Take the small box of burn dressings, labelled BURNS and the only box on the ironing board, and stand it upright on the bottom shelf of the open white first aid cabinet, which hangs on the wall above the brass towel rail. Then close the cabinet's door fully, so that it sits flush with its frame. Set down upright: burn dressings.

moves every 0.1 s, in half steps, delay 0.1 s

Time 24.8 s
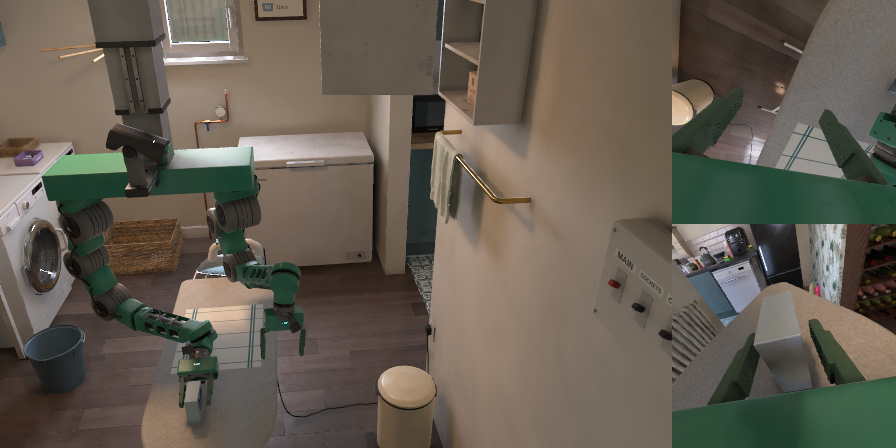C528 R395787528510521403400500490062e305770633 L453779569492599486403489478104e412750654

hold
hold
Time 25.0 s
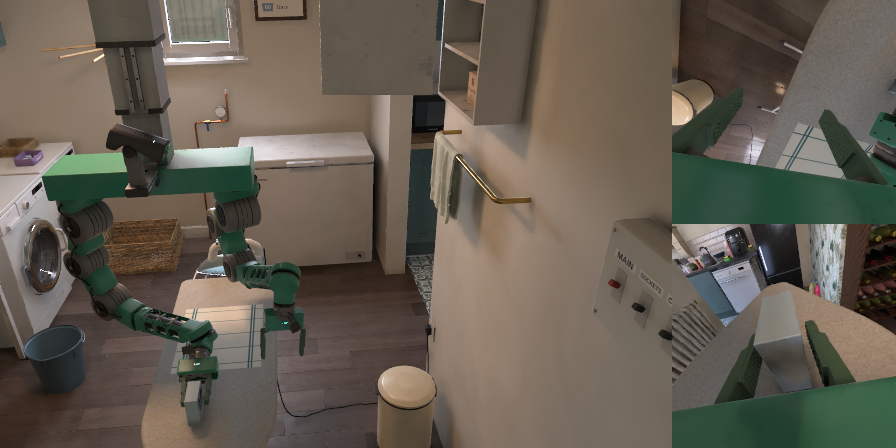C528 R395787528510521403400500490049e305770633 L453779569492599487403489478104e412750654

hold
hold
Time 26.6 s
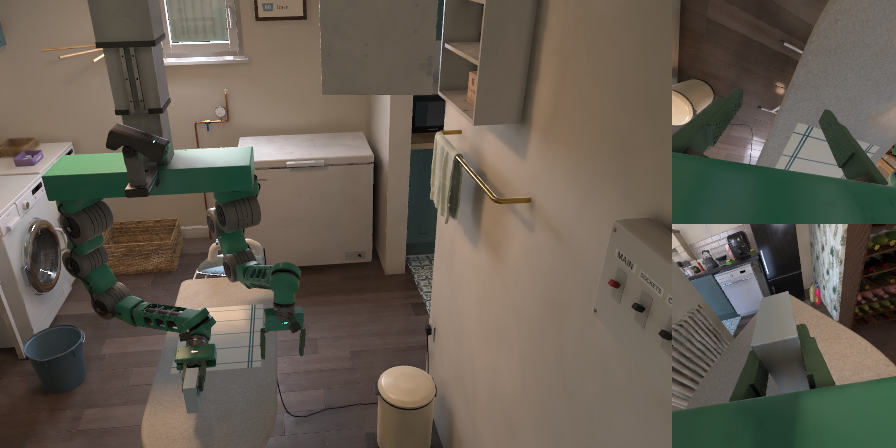C528 R395773528510521403401500490033e305769633 L453779570492599487403489478104e412750654

R488380474
R486380466
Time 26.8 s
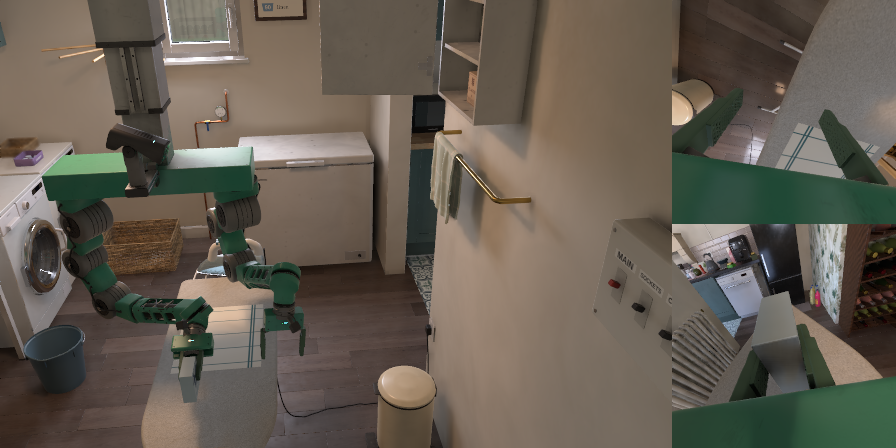C528 R395762527510521403400500490033e306768632 L453779569492599486403489478104e412750654

R482382459
R482382459
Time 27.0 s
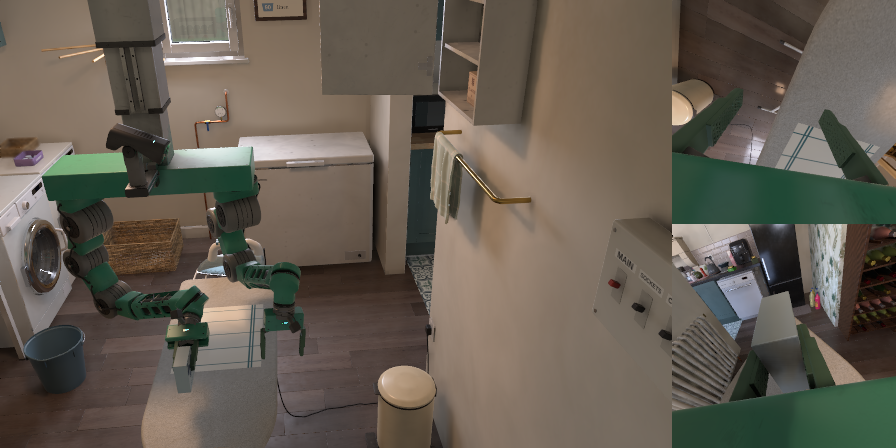C528 R393750523510521403400500490033e309766631 L453779570492599486403489478104e412750654

R482384459
R482382459
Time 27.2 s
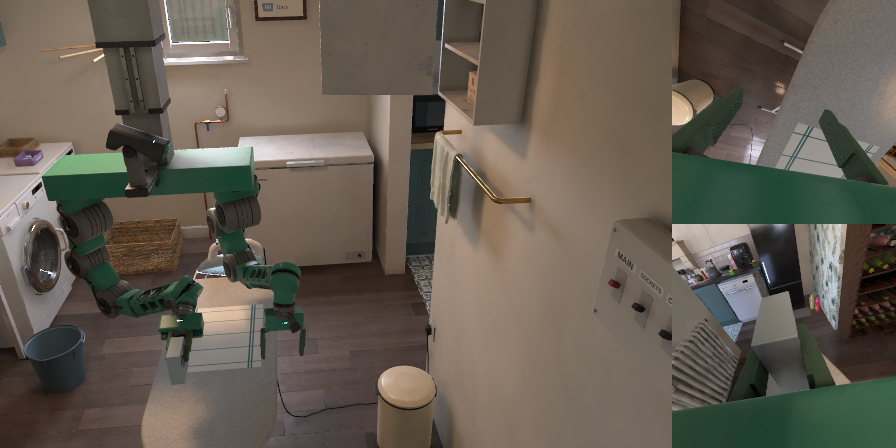C528 R392739519510521403400500490033e312765628 L453779569492599486403489478104e412750654

R482384459
R481382458
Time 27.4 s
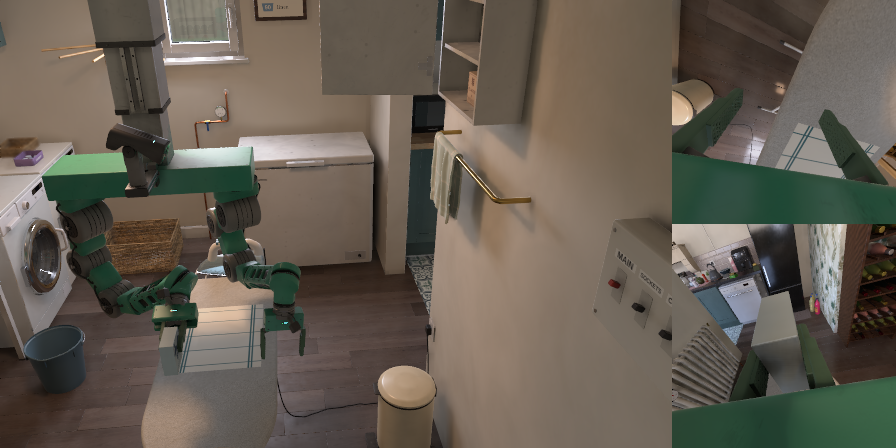C528 R390728515510521403400500490033e315762625 L453779569492599486403489478104e412750654

R482382459
R482384459
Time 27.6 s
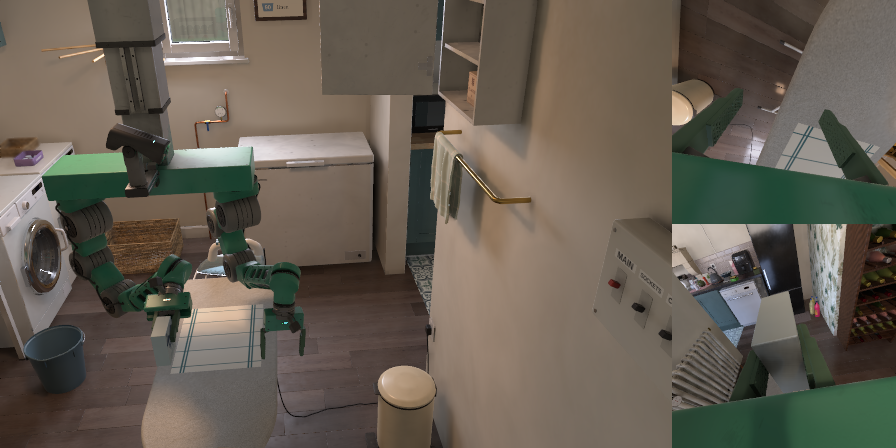C528 R388717511509521403400500490033e320759621 L453779569492599486403489478104e412750654

R482384459500502500500
R482384459
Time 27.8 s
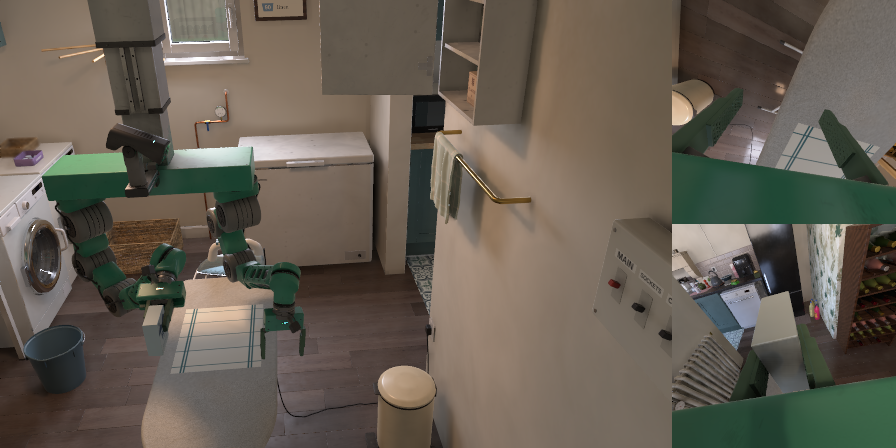C528 R386706507509521403400500490033e324755616 L453779569492599486403489478104e412750654

R482382459
R482382459
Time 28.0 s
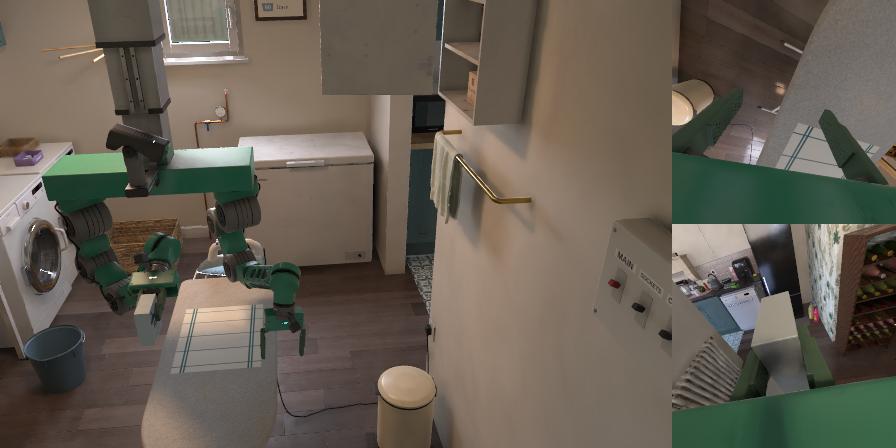C528 R385695503508521403400500491033e328750611 L453779569492599486403489478104e412750654

R482382459
R482384459
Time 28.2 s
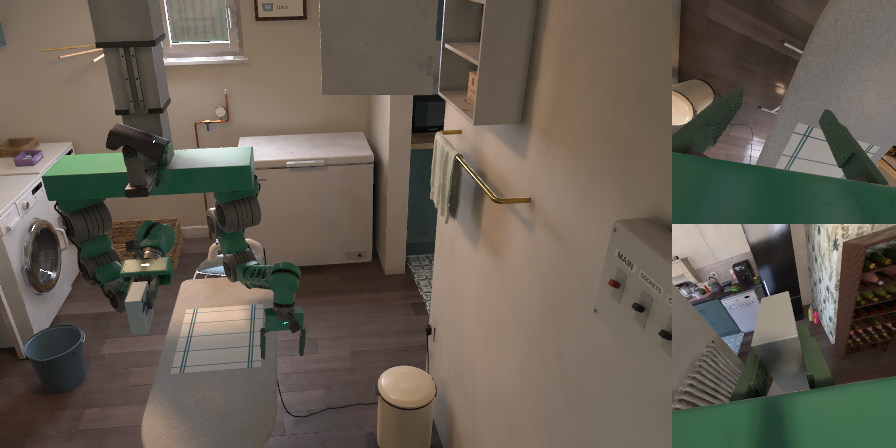C528 R383683499508521403400500491033e332743605 L453779569492599486403489478104e412750654

R483384461
R482384462
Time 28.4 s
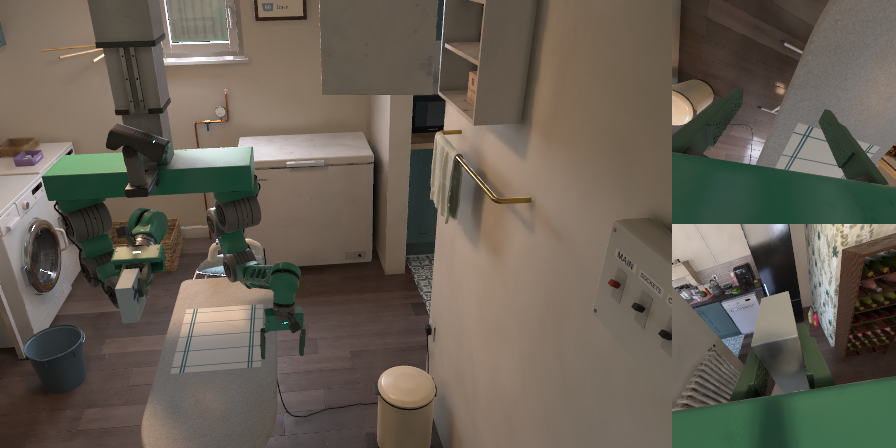C528 R382672495508521403400500491033e335736600 L453779569492599486403489478104e412750654

R484394466
R485408469
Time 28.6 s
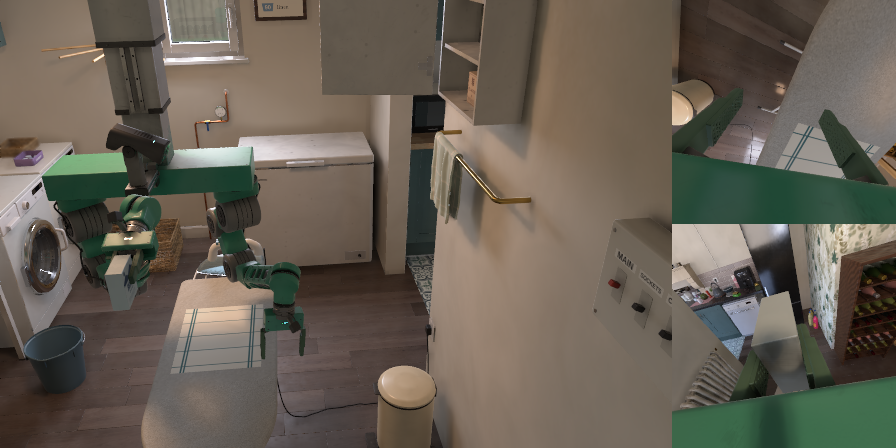C528 R380661492508521403400500491033e338728595 L453779569492599486403489478104e412750654

R491432475
R493454483
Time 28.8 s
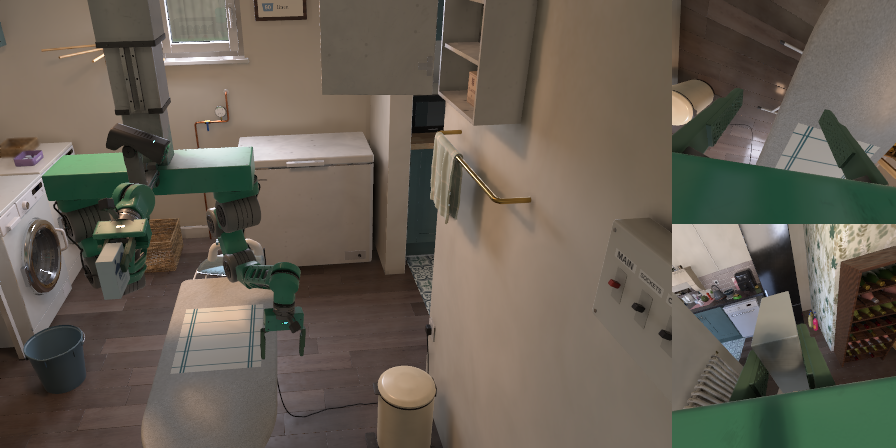C528 R378653489508521403400500491033e339720591 L453779569492599486403489478104e412750654

R498476492
hold
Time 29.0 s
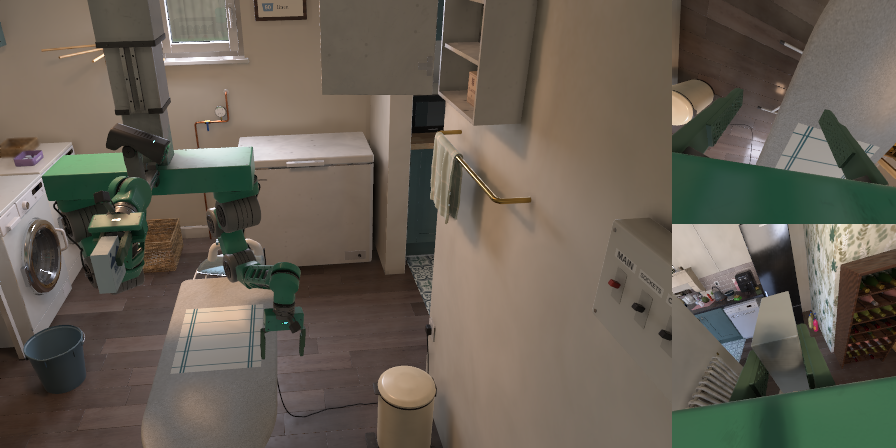C528 R378649487509521403400500491033e339716589 L453779569492599486403489478104e412750654

R500498500
hold
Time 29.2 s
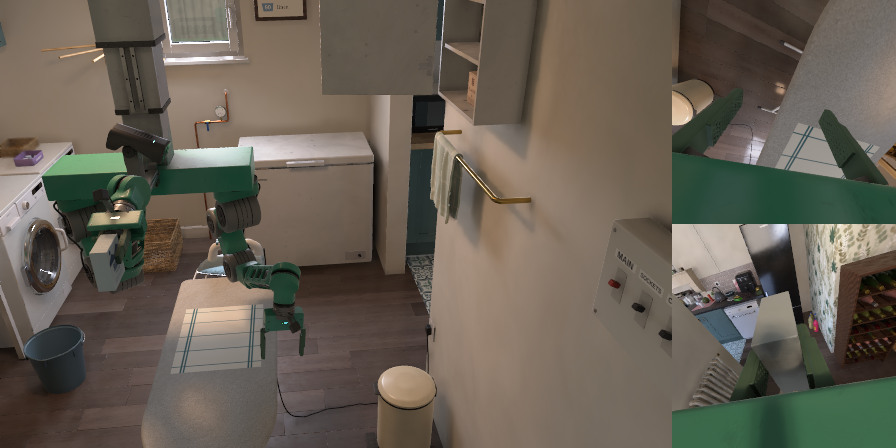C528 R378648487509521403400500491033e340715588 L453779569492599486403489478104e412750654

hold
R500498500e497494504 L500498500
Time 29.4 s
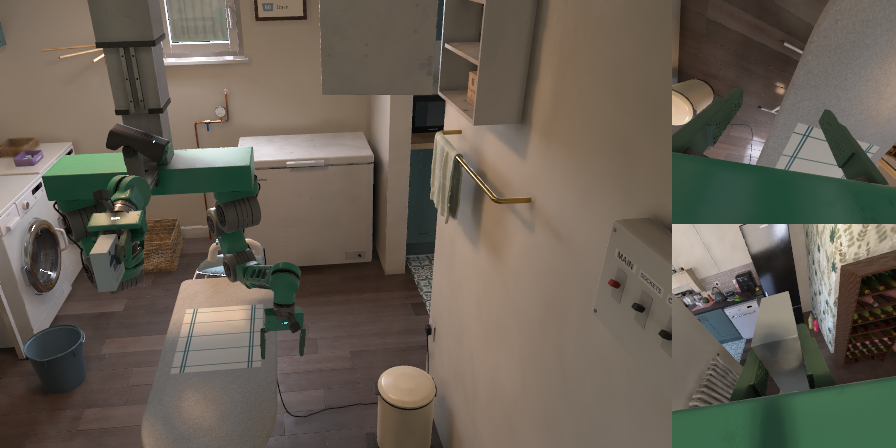C528 R378649487509521403400500491033e340715588 L453779569492599487403489478104e412750654

R500490500e497488504 L500490500
R500480500e497476504 L500480500e500480500
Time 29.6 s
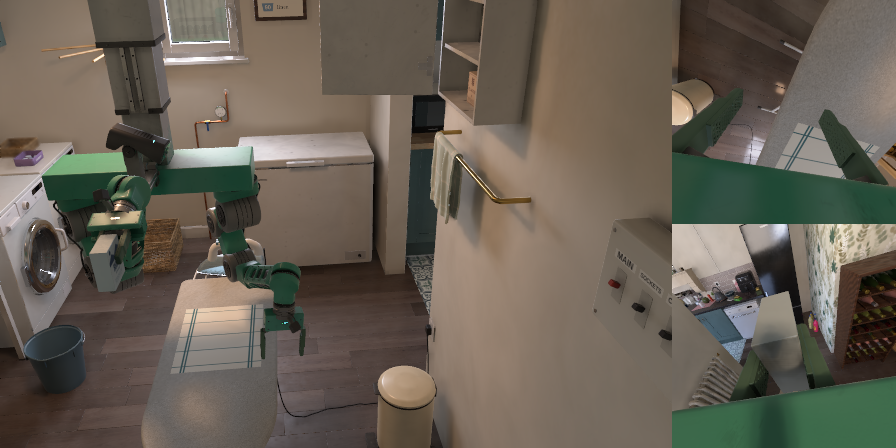C528 R378648487509521403400500491033e339715588 L453778569492599487403489478104e412749654

R500470500e498466501 L500468500e500470500
R500458500e498456501 L500458500e500460500
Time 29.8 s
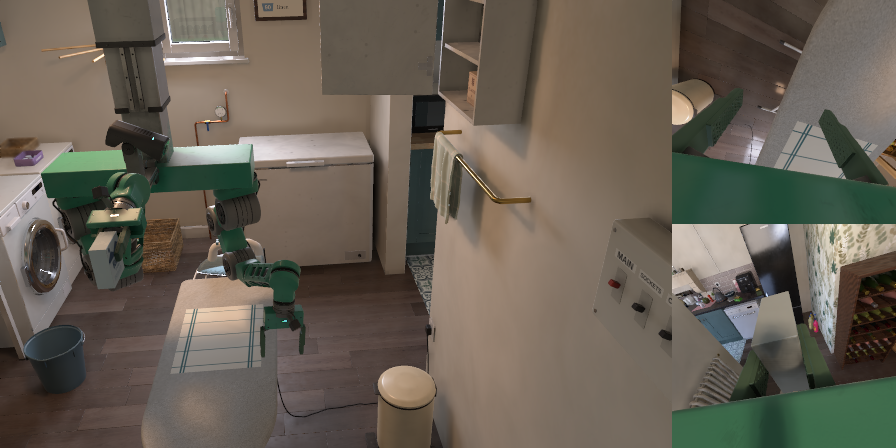C528 R378646487509521403400500491033e339713589 L453776570492599487403489478104e412748654

R500446500e500446500 L500448500e500450500
R500438500e501440497 L500440500e501444497
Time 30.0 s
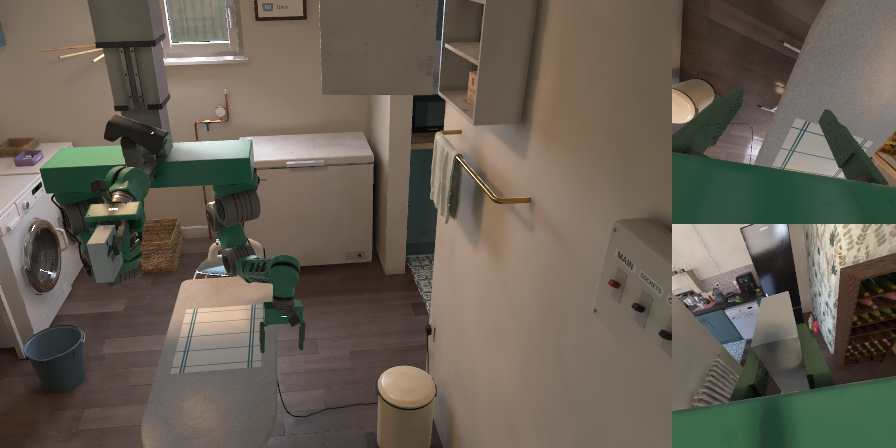C528 R378642487509521403400500491033e339709589 L453772570492599486403489478104e412744654

R500434500e503436496 L502434499e501440497
R500442500e502442499 L500442500e501444497
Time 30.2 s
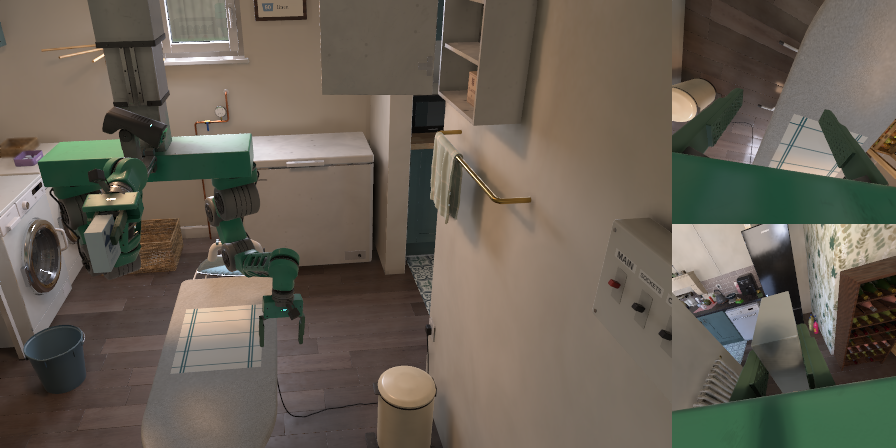C528 R378636487509521403400500491033e339703589 L453766570492599486403489478104e413739653

R500450500e500448500 L500448500e500448500
R500452500e500452500 L500452500e500452500
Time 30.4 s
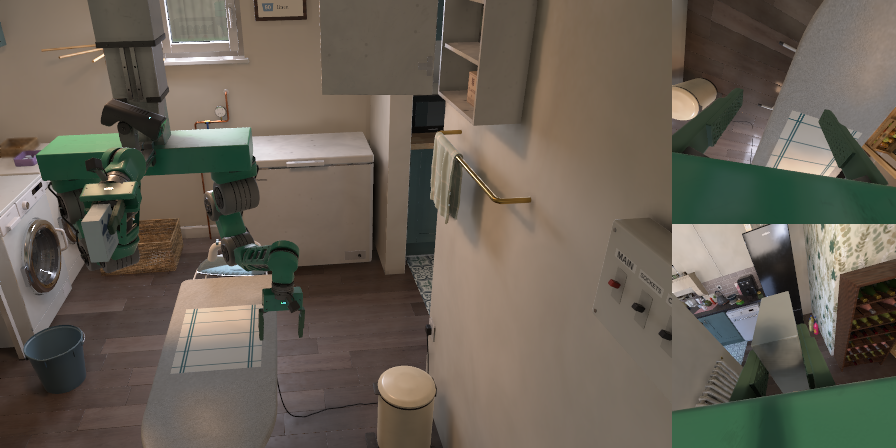C528 R378630487509521403400500491033e339697589 L453760569492599486403489478104e413733653

R500450500e502450499 L500450500e500450500
R500450500e500450500 L500450500e500450500
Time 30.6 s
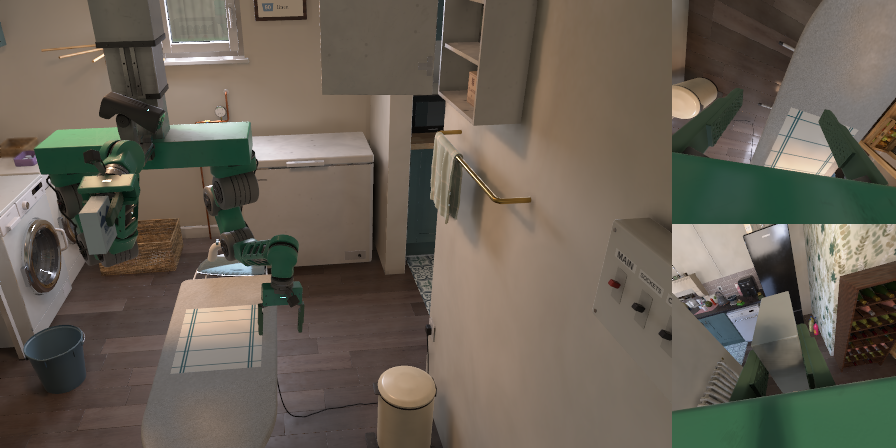C528 R378625487509521403400500491033e339692589 L453756570492599486403489478104e413728653

R500450500e500450500 L500450500e500450500
R500450500e500448500 L500450500e500450500
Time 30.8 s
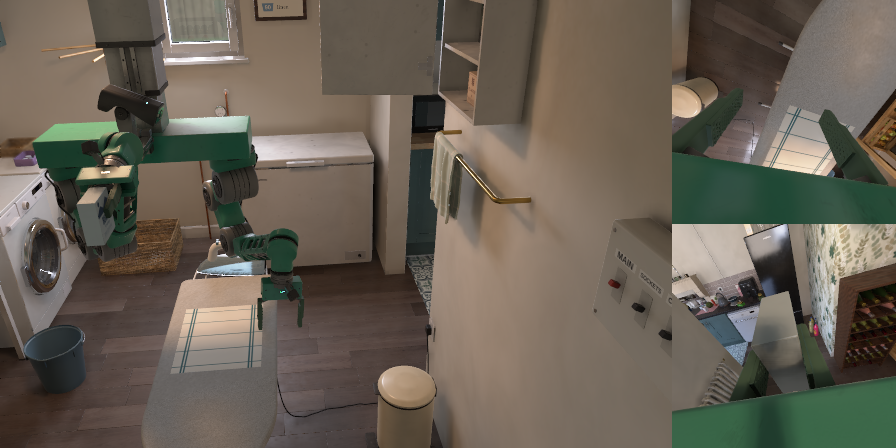C528 R378621487509521403400500491033e339688589 L453751570492599487403489478104e413724653

R500450500e500450500 L500450500e500450500
R500450500e500450500 L500450500e500450500
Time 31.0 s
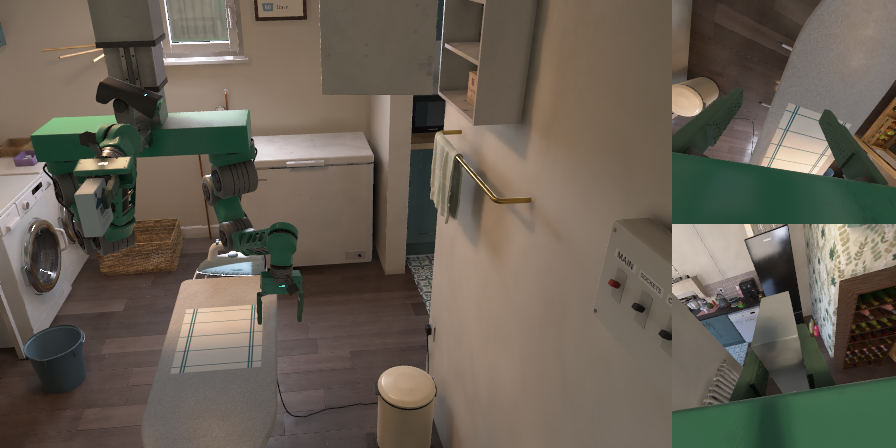C528 R378616487509521403400500491033e339683589 L453746569492599486403489478104e413719653

R498452501e500452500 L500452500e500452500
R500454500e500452500 L500454500e500454500
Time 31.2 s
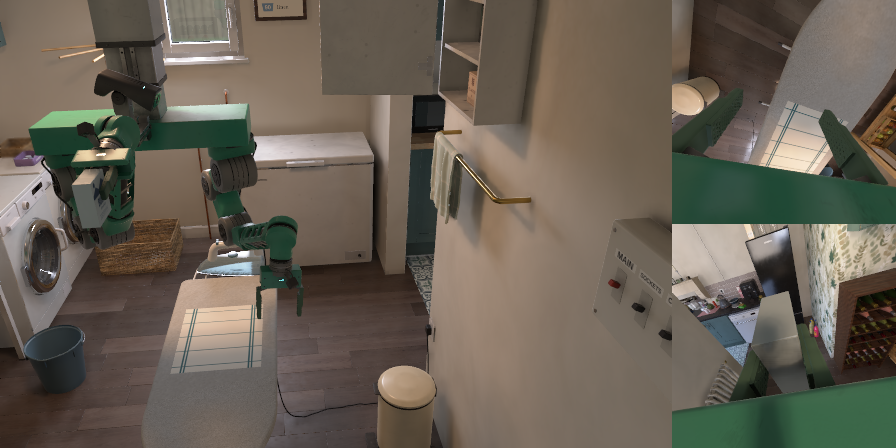C528 R378611487509521403400500491033e339678589 L453741570492599487403489478104e413714653

R500456500e500454500 L500456500e500454500
R500456500e502454499 L500456500e500454500
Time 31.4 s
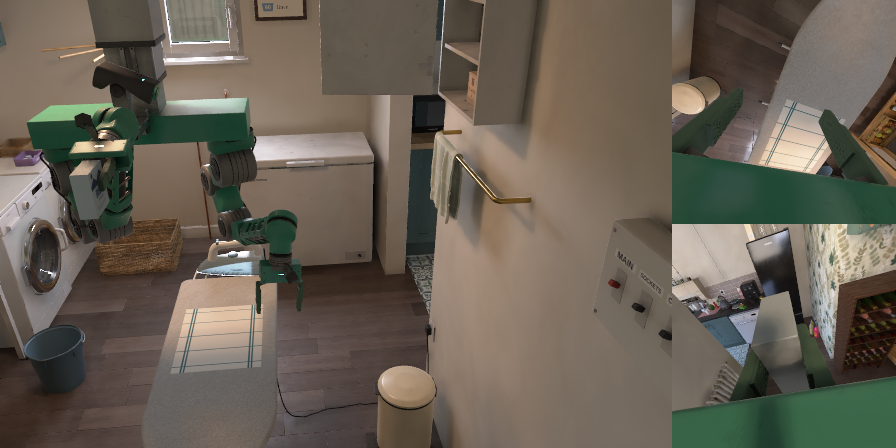C528 R378607487509521403400500491033e339674589 L453737570492599486403489478104e413710653

R500456500e502456499 L500456500e500454500
R500454500e500454500 L500456500e500456500
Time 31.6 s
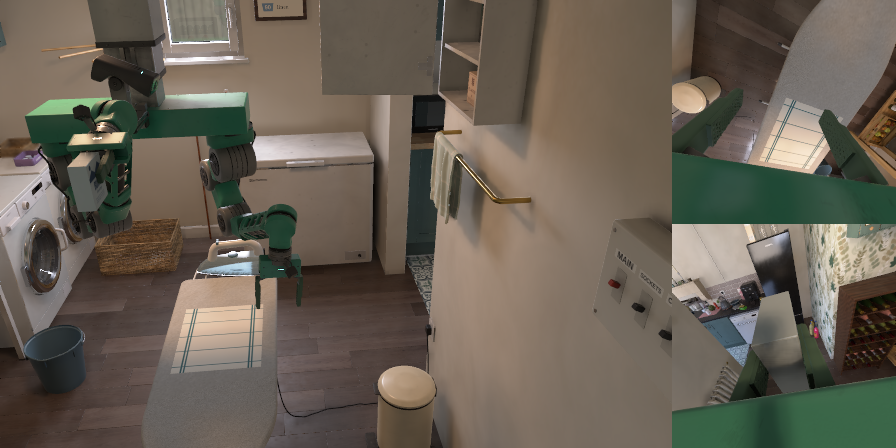C528 R378602487509521403400500491033e339669589 L453733570492599487403489478104e413705653

R500454500e500454500 L500454500e500456500
R500458500e500456500 L500458500e500458500
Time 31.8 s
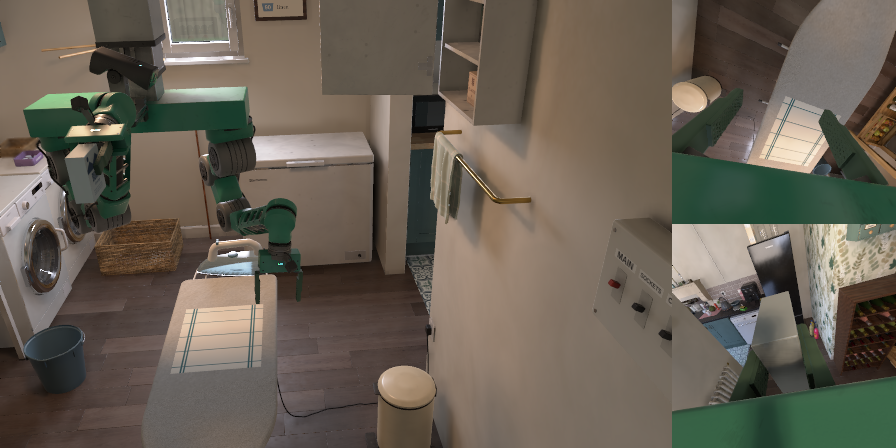C528 R378598487509521403400500491033e339665589 L453728570492599487403489478104e413701653

R500466500e498464501 L500466500e498462501
R500478500e497474504 L500478500e499470503
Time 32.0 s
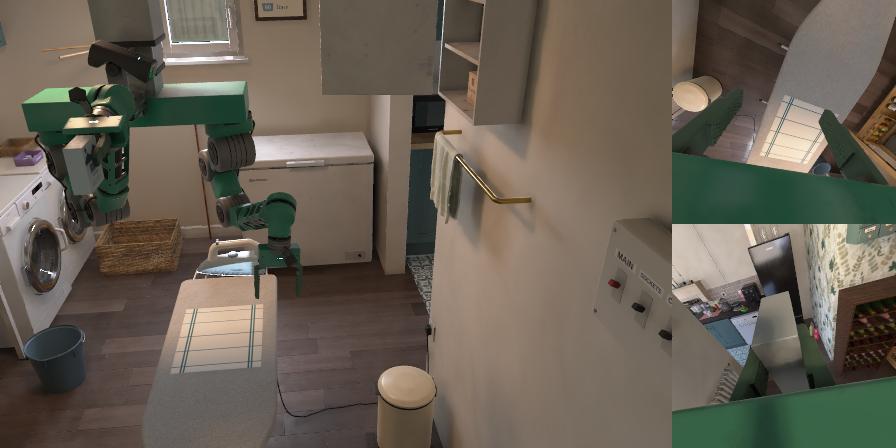C528 R378594487509521403400500491033e339661589 L453724569492599486403489478104e413697653

Re496486502
hold
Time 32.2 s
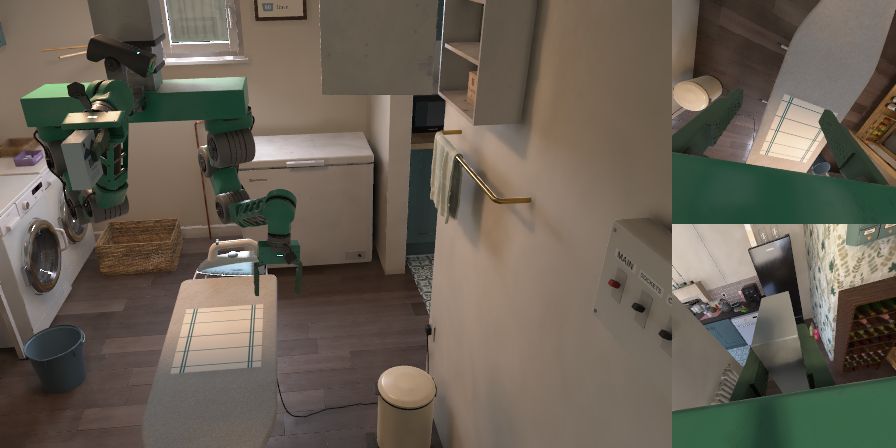C528 R378592487509521403400500491033e339658589 L453722570492599487403489478104e412694654

hold
hold
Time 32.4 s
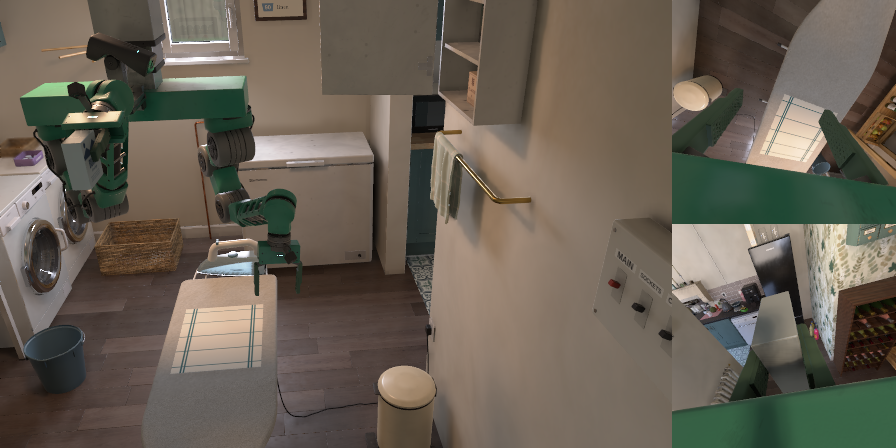C528 R378592487509521403400500491033e339658589 L453722570492599487403489478104e412693654

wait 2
B500500502
B501501506
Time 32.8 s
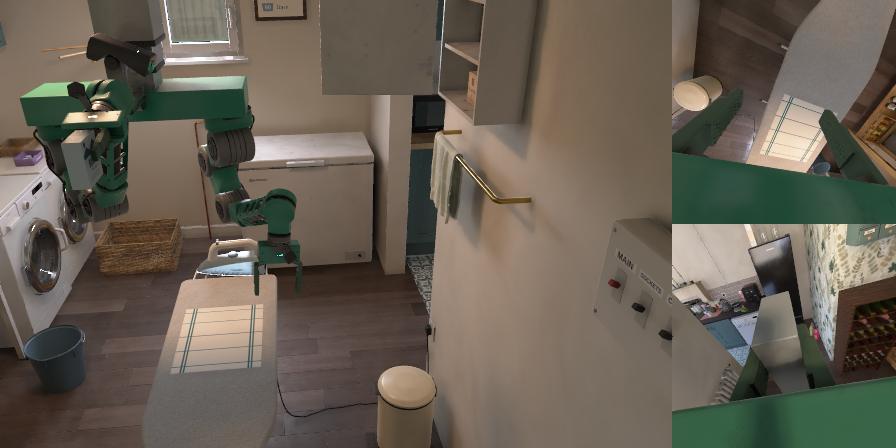C528 R378592487509521403400500491033e339658589 L453722570492599487403489478104e412693654

B502502513
B503503520
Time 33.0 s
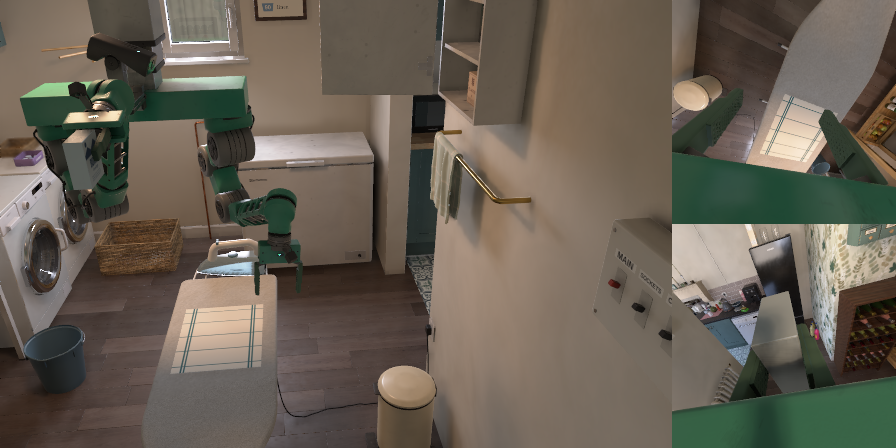C528 R379592487509521403400500490033e339658589 L454722570492599486403489477104e412693654

B504504527
B505505534
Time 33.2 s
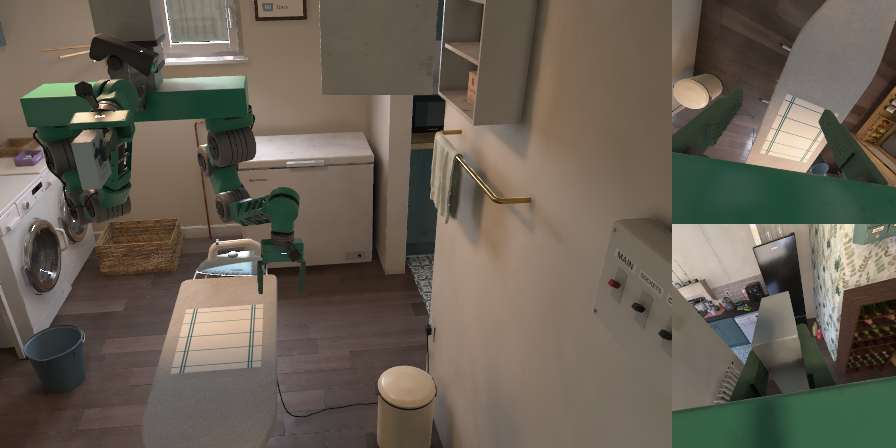C528 R384592487512521403401500488033e341658588 L456722572492599486404489475104e413693655

B505506541
B506506547
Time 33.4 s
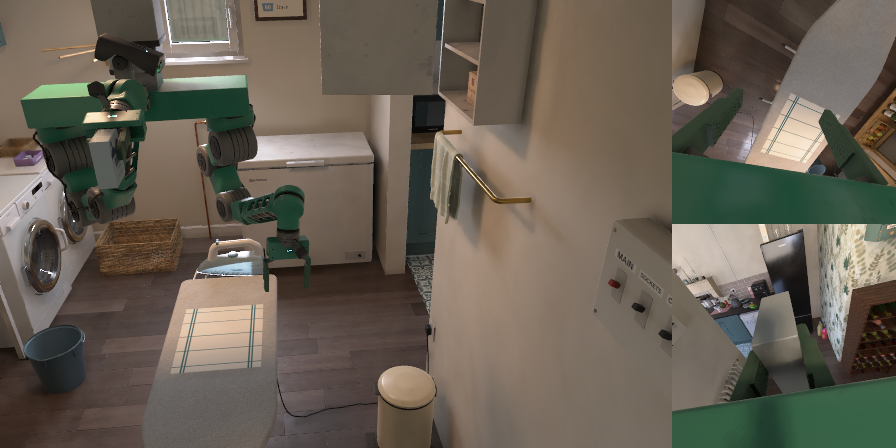C528 R392592488516521404401500483033e345658586 L461722576493599486405489470104e413693656

B507507552
B508508558
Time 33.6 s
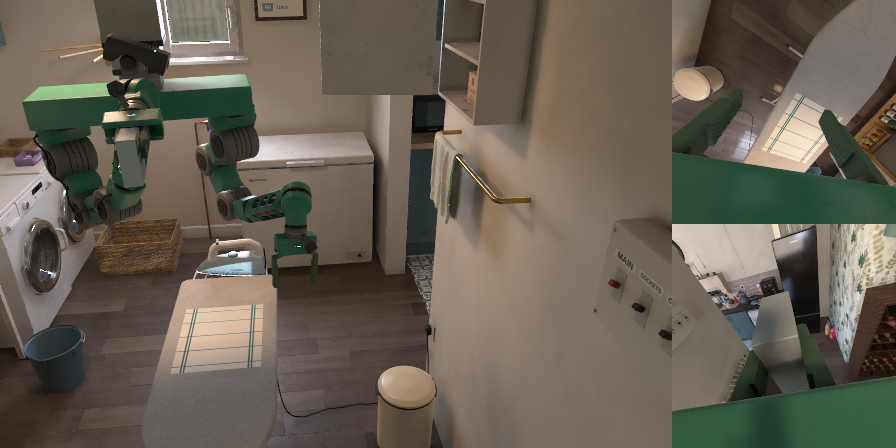C528 R404592489523521405403500477033e350658584 L466722582494599485407489464104e413693659

B509509563
B509510569
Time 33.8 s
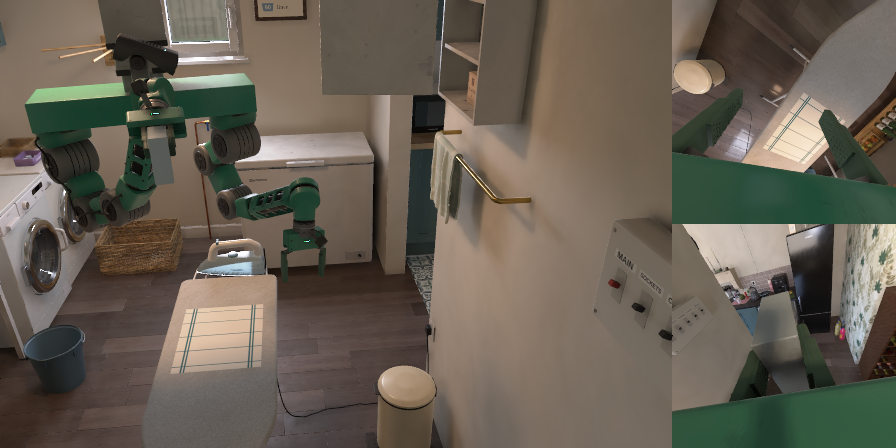C528 R418592492531521407405500469033e356658582 L472722589495599485411489456104e413693662

B510511573
B510511576
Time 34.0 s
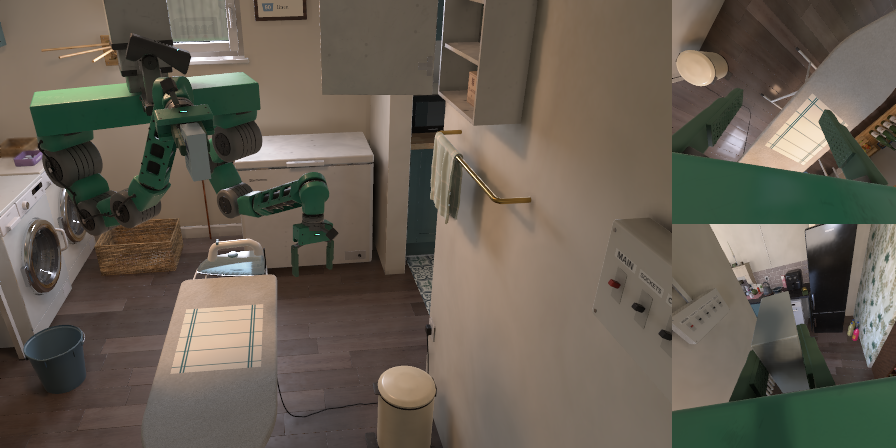C528 R434592497540521411409500460033e364658581 L479722599497599484415489448104e413693665

B510511579
B511512583
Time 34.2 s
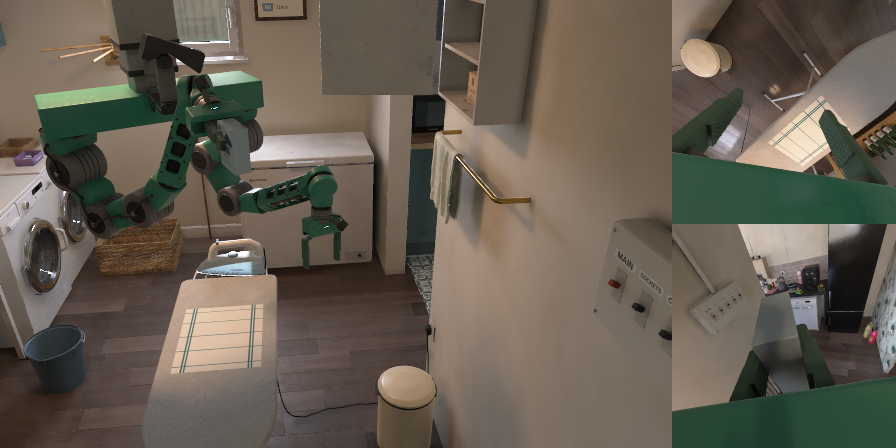C528 R452592504549521416414500450033e374658580 L486722611498599484422489439104e413693669

B511513585
B511513586
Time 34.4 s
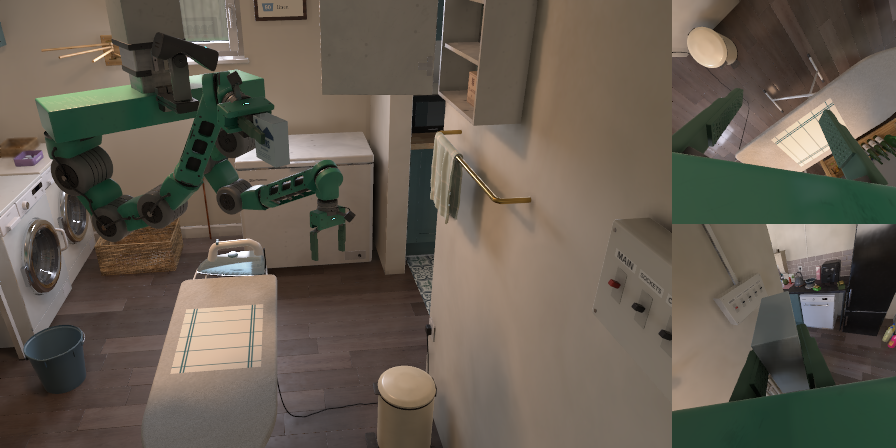C528 R471592515559521422420500440033e383658580 L491722624500599484430489430104e411693674

B511513588
B512513588
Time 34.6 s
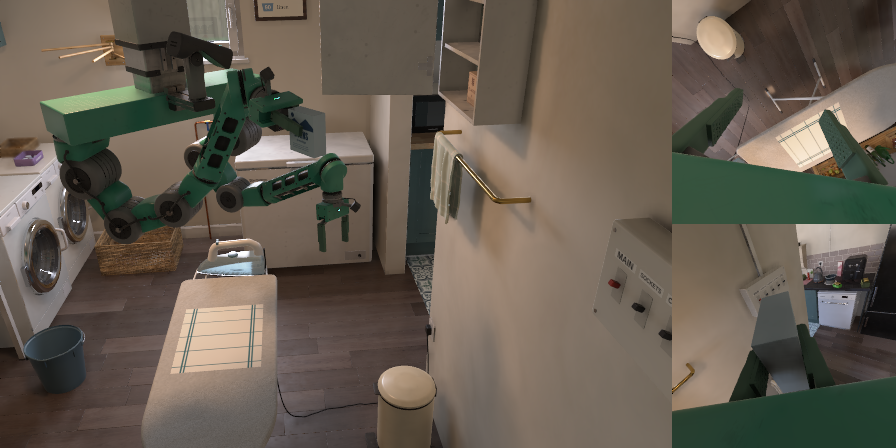C528 R489592527568521430428500430033e394657581 L495722639502599484439489422104e410693678

B512513587
B511512587
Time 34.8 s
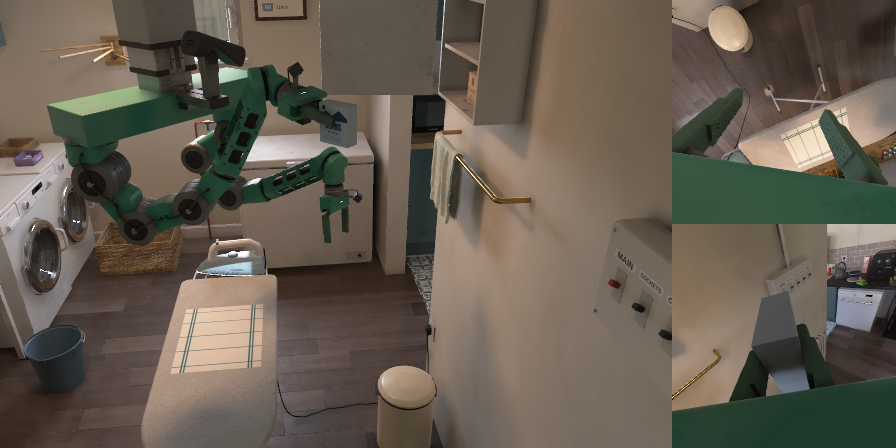C528 R505592543577521439438500422033e404657584 L497722654504599484450489414104e407693682

B511512585
B511512584
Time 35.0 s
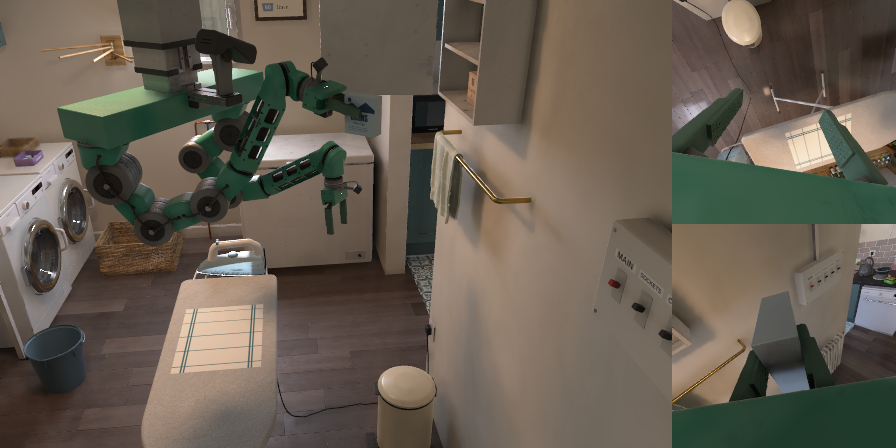C528 R519592560584521450449500414033e414657588 L497722670506599485461489409104e404693686

B511512582
B510512578
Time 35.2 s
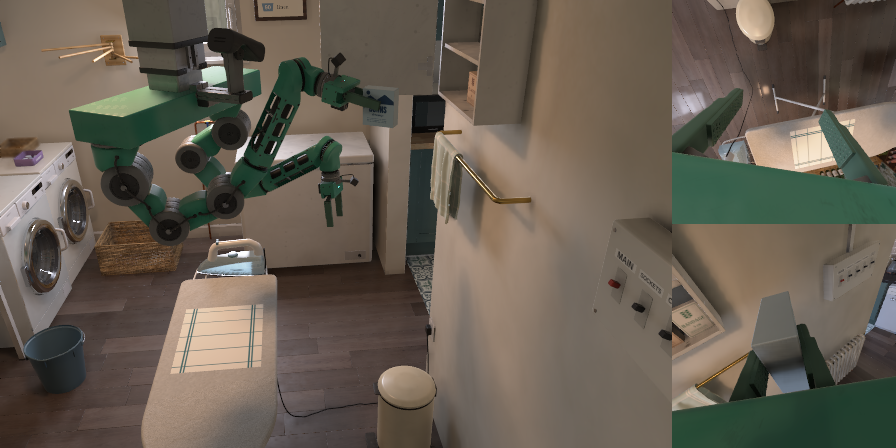C528 R531592579589521461460500408033e422658593 L495722684508599486473489404104e401693689

B510511575
B509510571
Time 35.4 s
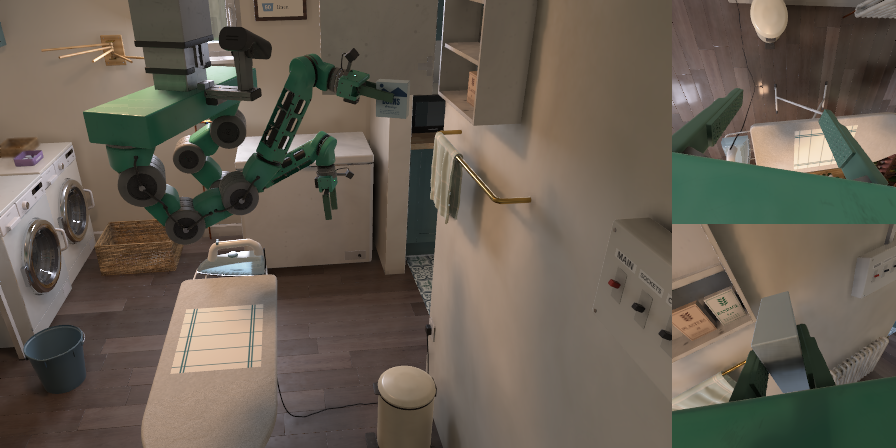C528 R539592597593521471471500404033e430657599 L491722698510599487484489402104e398693691

B509509566
B508509561
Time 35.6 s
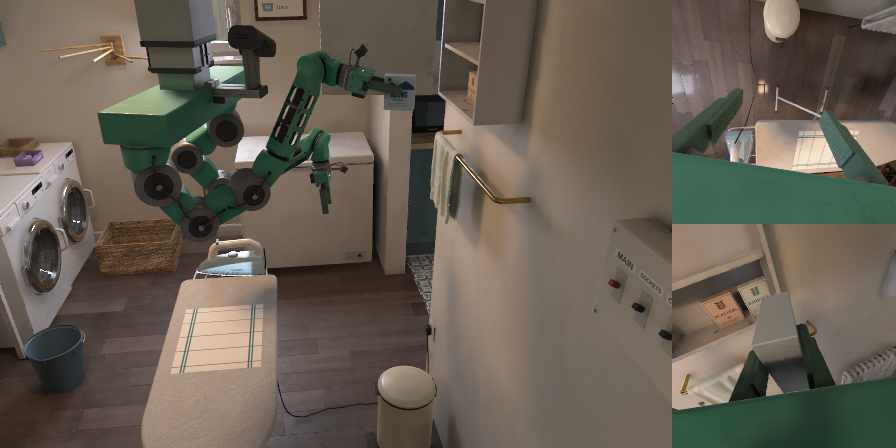C528 R545592615596521481481500402033e436657605 L487722710511599488495489401104e395693693

B508508557
B507507551
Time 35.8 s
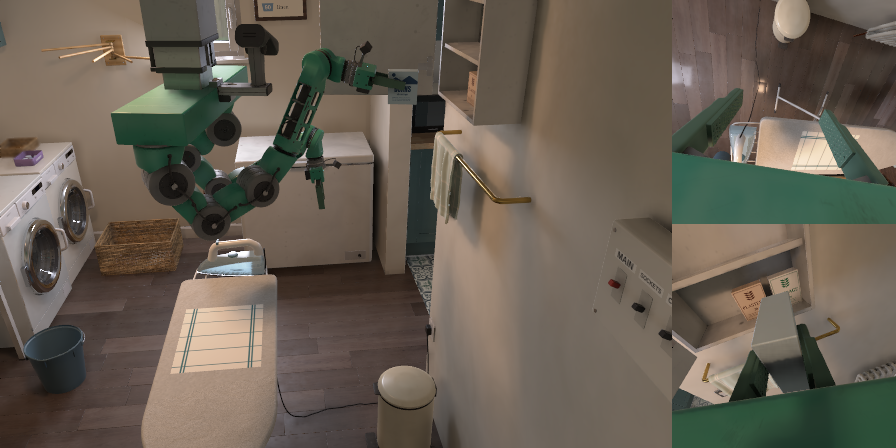C528 R549592630597521490490500400033e441658611 L482722720512599489504489401104e392693695

B506506545
B505505538
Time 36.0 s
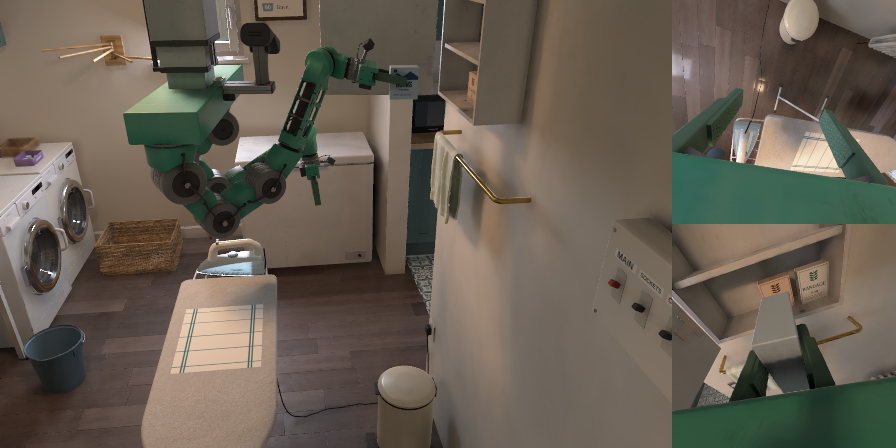C528 R551592644598521498498500400033e445658616 L477722728513599490511489401104e389693696

B505505532
B504504525
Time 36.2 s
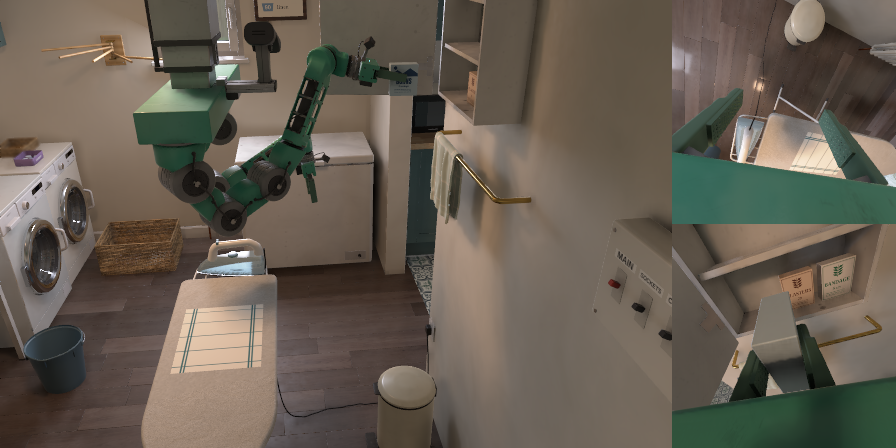C528 R551592654598521504504500400033e448658620 L473722733513599491517489402104e387693697

B502503518
B501501511
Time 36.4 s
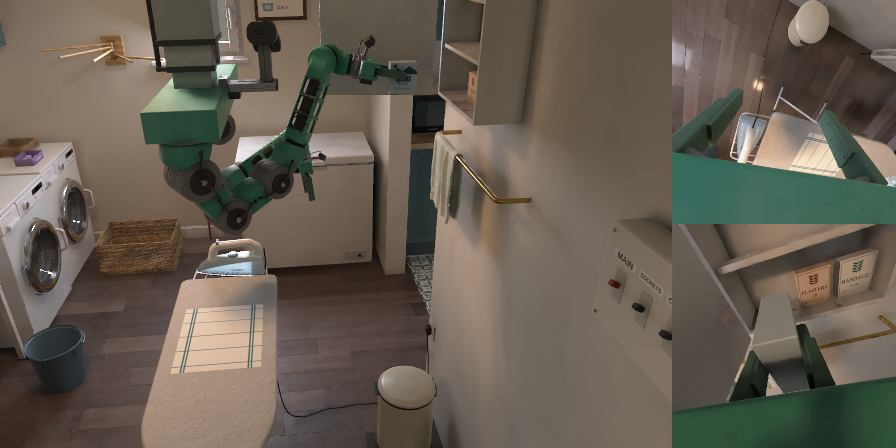C528 R552592661597521507508500400033e449658623 L470722737514599492521489403104e386693697

hold
hold
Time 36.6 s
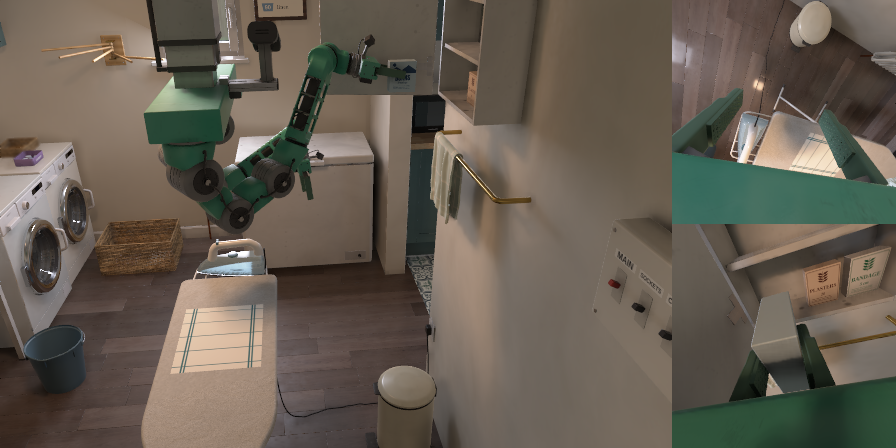C528 R552592664597521509509500400033e450658624 L469722739514599492523489403104e385693697

hold
hold
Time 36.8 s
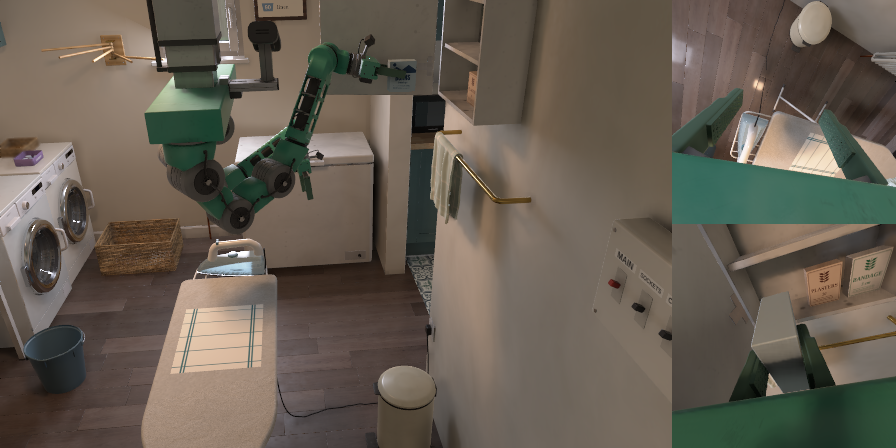C528 R552592664597521509510500400033e450658624 L469722739514599492523489403104e385693697

R503500501
R518502504
